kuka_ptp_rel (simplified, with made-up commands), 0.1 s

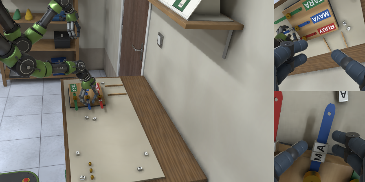R joints -37 29 47 -26 -46 -155, 582 76 68, 0 -22 -98, -94 -34 8, 35, tips 0 -26 145, 12 27 147, -12 26 147. L joints 17 16 124 -12 -105 -140, 533 346 389, 18 -23 -96, 53 84 -11, 35, tips 0 27 145, 12 -25 147, -12 -26 146. Torso joints 839. Base. Camera 421 -1261 957, 28 82 -51, 96 -27 10

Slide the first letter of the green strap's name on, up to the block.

R: PTP_REL {A1 0.05, A2 -0.66, A3 2.69, A4 0.30, A5 -2.31, A6 -0.14}
R: GRIP(35.5)
L: GRIP(35.3)
